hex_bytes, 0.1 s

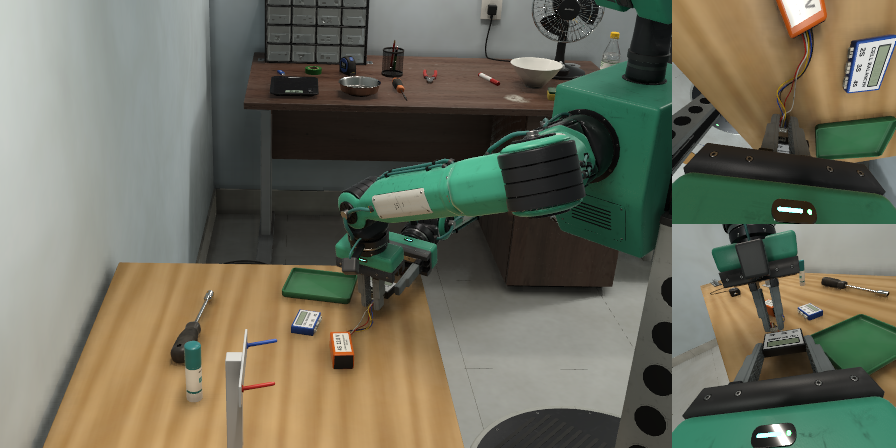R 114 782 1447, -50 23 -84, -86 0 51, 59. L 92 781 1377, 11 98 17, -86 0 51, 14. Camera 821, 1 42 91, 100 -3 0

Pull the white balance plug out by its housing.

8008008008008008008E4817804836800800800EDA
